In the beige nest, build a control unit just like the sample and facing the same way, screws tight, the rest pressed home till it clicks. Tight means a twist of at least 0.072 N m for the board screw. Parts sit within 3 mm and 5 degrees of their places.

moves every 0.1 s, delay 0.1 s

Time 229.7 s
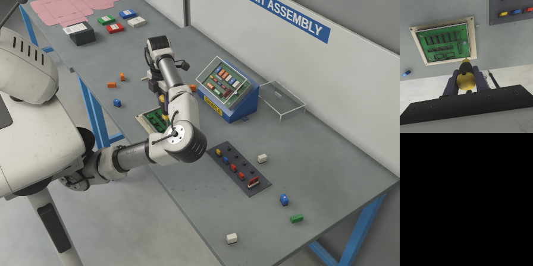C543 R465714517500600500553500415031e488673431

R500504501499560500500e500500501
R500504501500561500500e501503501
R500503500500553500500e499499500
R500498500499511500500
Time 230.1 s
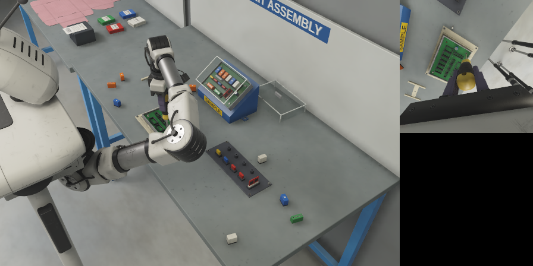C543 R465714517500600501468500405031e487673431

R500493499499466501500
R500493499499444501500e511520511
R500497499500441500500e511522511
R500499499500440500500e506513507
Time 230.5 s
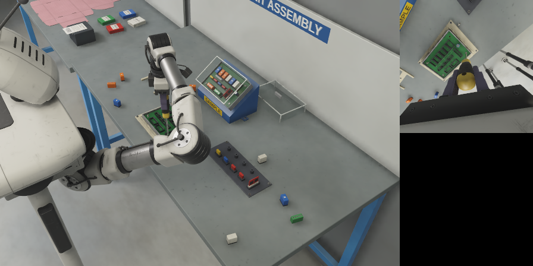C543 R465712517499600500515500401031e490678433

R501500499499440500500e502503502
R501500499500440500500e501502502
R500500500500440501500e501502501
R501500500500440501500e500500500
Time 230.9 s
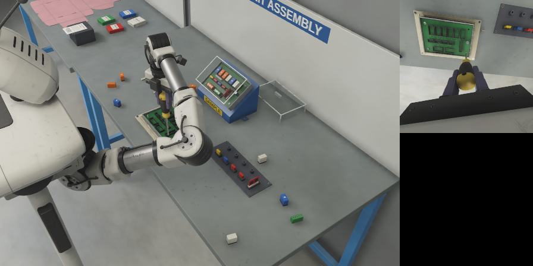C543 R465712517500600499587500450031e492682435

R501500500500440500500e498496498
R501500500500440500500e500500500
R501500500500440500500e500501501
R501499501500440501500e500500500
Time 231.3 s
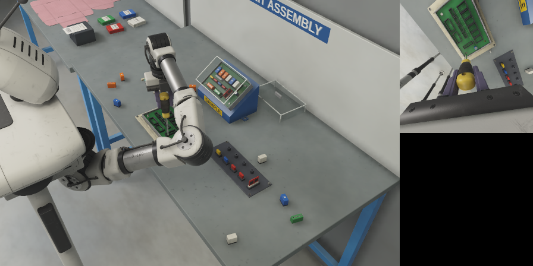C543 R466712517500600499593500536031e492682435

R501500500499440501500e498496498
R501500501500440500500e500500500
R500501501500440500500e501502500
R500502501500439500500e500500500
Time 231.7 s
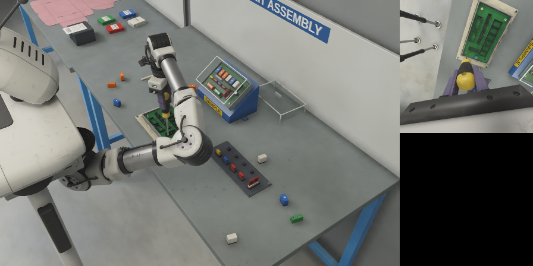C543 R466712517501600500530500595031e492682435

R500503501499439501500e501502501
R500502501499440501500e501502500
R499502501500440500500e500500498
R499504500500440500500e499498498
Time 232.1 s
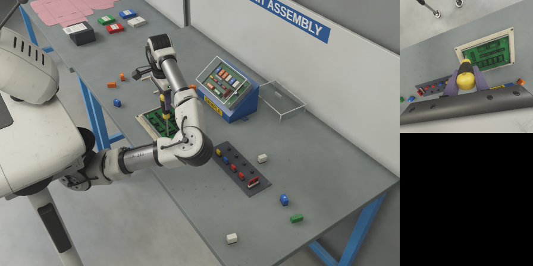C543 R466713517500600500444500583031e492682435

R499505500500444500500e502505501
R499505500499465501500e503508503
R500504500499487501500
hold
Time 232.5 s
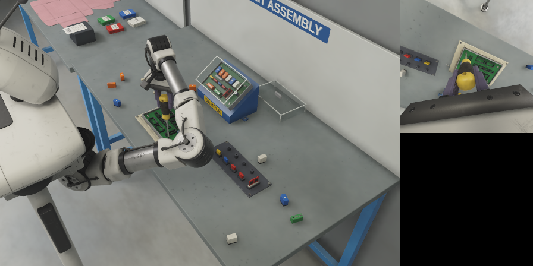C543 R466714518500600501405500532031e493684435

hold
R500503500499525500500
R500503500499550500500
R501503499500561500500e485470487
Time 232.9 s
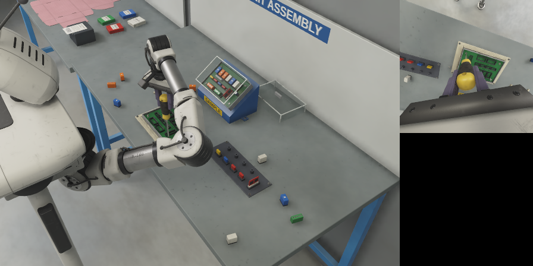C543 R466714518501600500415500553031e492682435

R501503498500561500500e490481491
R500503498500561500500e496493496
R500503499500562500500e497495498
R500503499500562500500e499498499
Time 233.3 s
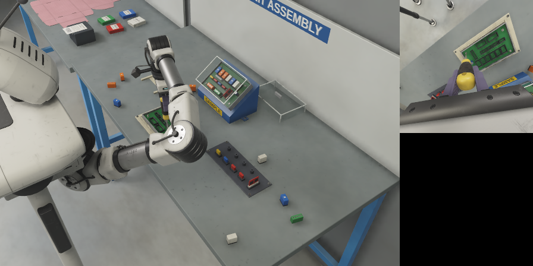C543 R466714517501600500488500599031e488674431

R500503499500562500500e500500500
R499503499500561500500e501502500
R499503499500561500500e500500499
R499503499500562500500e500500499
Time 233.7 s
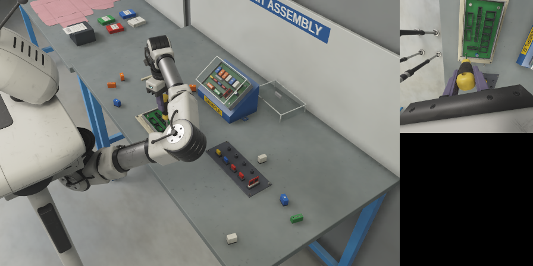C543 R466714517501600500570500571031e487673431

R499503499500562500500e502504500
R499503499500562500500e502503500
R499503500500561500500e499497499
R499503500500561500500e499498499
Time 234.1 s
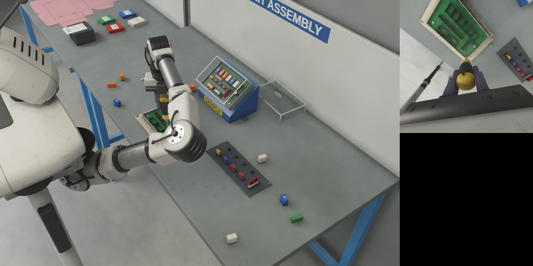C543 R466714517500600500599500489031e487673431

R499503500500562500500e501503501
R500503501500562500500e501502501
R500503501500562500500e501501501
R500503501500562500500e501502501
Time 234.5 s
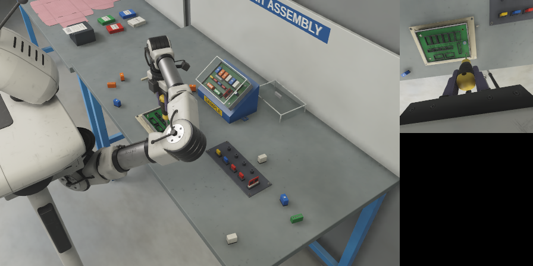C543 R465714517499600500553500415031e487673430

R500503501500561500500e502504501
R500503501500561500500e502503502
R500502501499553500500e499497500
R500497500499512500500
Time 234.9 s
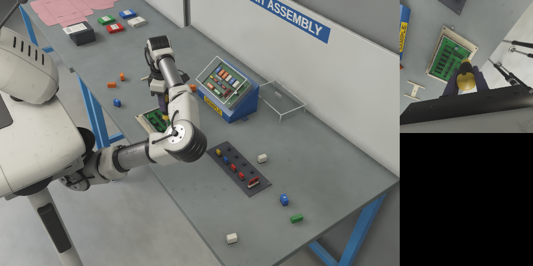C543 R465714517499600500469500405031e488673431

R500492499499468500500
R500493499499445501500e511520510
R500497499500440501500
R500499499500440500500e507515506
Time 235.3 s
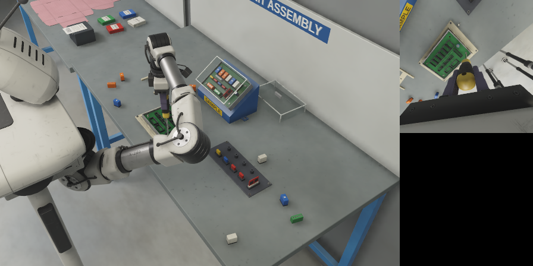C543 R465712517499600499515500401031e490678433

R500500499500440500500e502504502
R500500499500440500500e501502501
R501500499500440500500e501502501
R502500500500440500500e500500500
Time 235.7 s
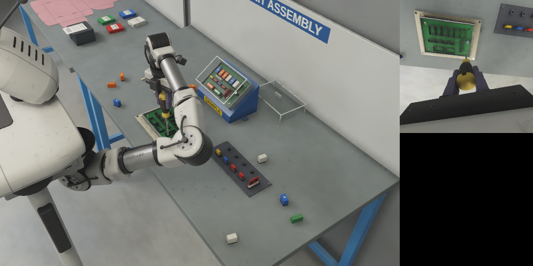C543 R465712517500600499586500450031e492682435

R501500500499440501500e498496499
R501500500499440501500e500500500
R501500500500440500500e501502500
R501500501500440500500e500499499
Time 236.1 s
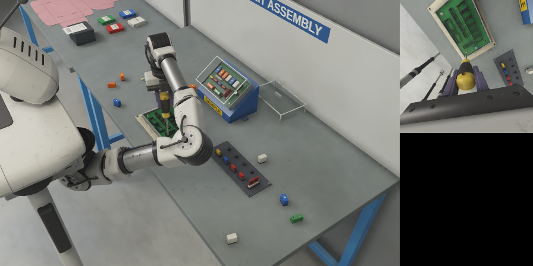C543 R466712517500600499593500536031e492682435

R501500501500440501500e498496498
R500500501500439501500e500501500
R500501501500439500500e501502500
R500502501499440500500e500500500
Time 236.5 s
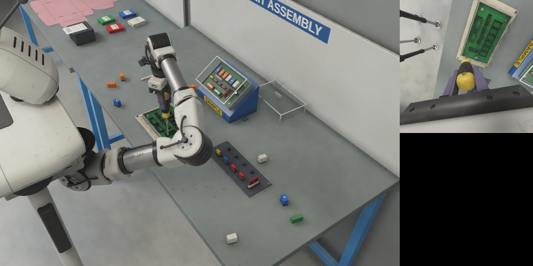C543 R466712517500600500530500596031e492682435

R500502500499440500500e498496498
R500502501500440501500e500501499
R500502501500440501500e501502500
R499504501500440500500e501502499
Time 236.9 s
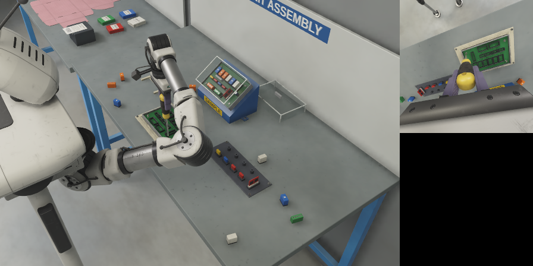C543 R466713517500600500444500583031e492682435

R499506501500444500500e502505502
R499504500499464500500
hold
hold
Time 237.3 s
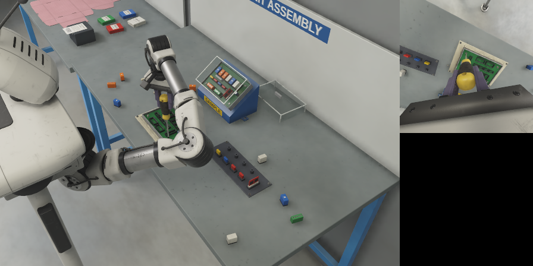C543 R466714518501600501405500532031e493684435

hold
R501503499500525500500
R501503499500550500500
R501503499500560500500e485470487
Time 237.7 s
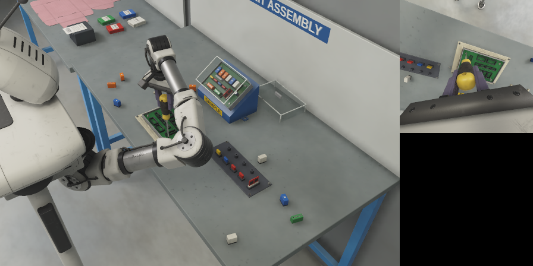C543 R466714517500600501415500553031e492682434

R501503499499561500500e488477491
R501503499499562500500e496492497
R500503498500562500500e498497499
R500503498500562500500e499499499
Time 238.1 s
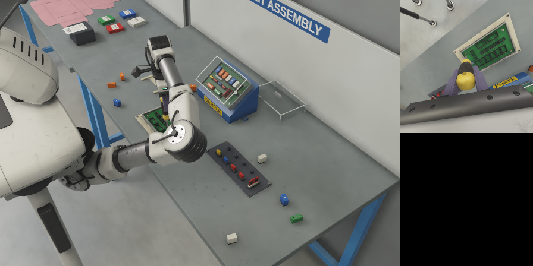C543 R466714517501600500489500599031e488674431

R499503498500561500500e500500500
R499503499500561500500e501502501
R499503499500562500500e500500500
R499503499500562500500e500500500
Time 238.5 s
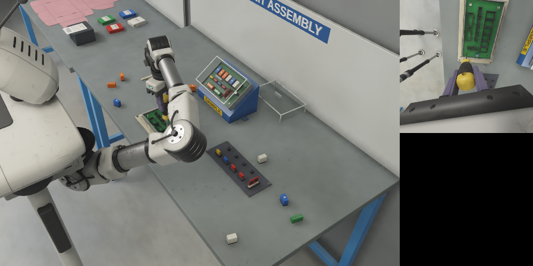C543 R466714517501600500570500571031e487673431

R499503499500561500500e500500500
R499503500500561500500e501502501
R499503500500562500500e499499500
R499503500500562500500e500500500
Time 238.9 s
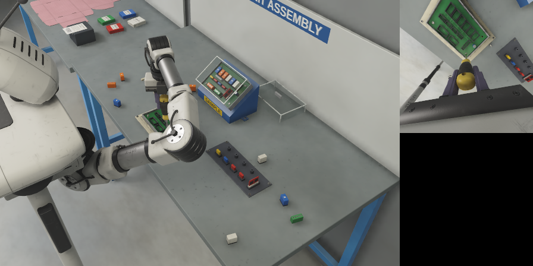C543 R466714517500600499599500489031e487673431

R499503500500562500500e502504501
R499503501500561500500e501502501
R500503501500561500500e501501501
R500503501500562500500e500500500
